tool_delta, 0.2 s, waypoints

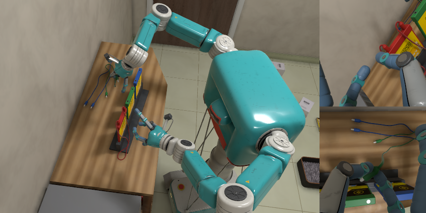R -137 945 928, -44 85 30, 78 19 60, 6, tips 0 -8 122, 75 0 122, 0 11 122, -75 0 122. L -26 931 645, -77 21 60, 62 -1 79, 16, tips 0 15 123, 96 0 108, 0 -15 123, -96 0 108. Base. Camera 1196, 5 78 63, 100 -6 0

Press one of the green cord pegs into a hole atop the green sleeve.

R488496477509511488494t500524481i501500500m500465469r499500500 L500500500t500500500i499500500m500500500r500500500 B500500500
